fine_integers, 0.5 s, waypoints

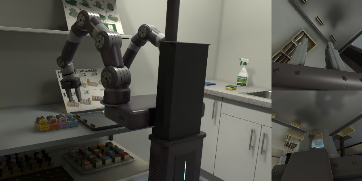R 417 10 118, -10 45 -89, -77 -60 -21, 29. L 444 210 149, 5 -30 -95, -77 -62 15, 43. Base. Camera -887 774 475, 79 -58 -18, -58 -81 5
41709,969,11808,-24839,11465,4047,2937,44352,21047,14924,26124,-12105,2536,4254,0,0,0

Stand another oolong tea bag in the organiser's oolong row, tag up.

45514,8246,13971,-18822,14443,5295,2706,43373,15583,18251,24837,-617,3884,4254,3,-2,2
